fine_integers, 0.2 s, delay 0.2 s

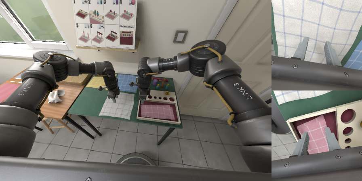R 520 -27 898, 0 0 -100, 99 -10 0, 40. L 556 190 845, 0 0 -100, 99 -11 0, 40. Base. Head 3 49. Camera 129 4 1445, 66 3 -75, 5 -100 0
51973,-2687,89816,-23314,-21023,57,3987,55592,18960,84463,-23356,-21005,27,3976,0,0,0,500,8487

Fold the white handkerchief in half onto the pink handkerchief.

53188,2674,86814,-23320,-21021,-16,3987,55892,23138,84267,-23349,-20993,27,3976,-3,0,0,505,8481
